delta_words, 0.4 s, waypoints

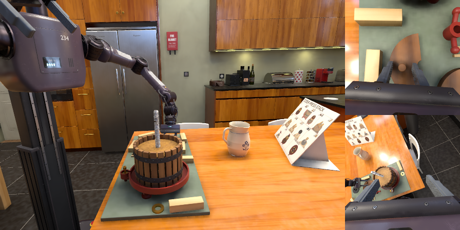R -256 -88 433, 62 78 4, -21 21 -95, 110. L -27 437 975, -4 90 -44, -100 0 8, 44. Base. Camera 1265, -1 25 97, 100 3 0

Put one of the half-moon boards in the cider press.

R left 1 near 1 L right 1 down 1 tipaway 0 close 37 B500500500
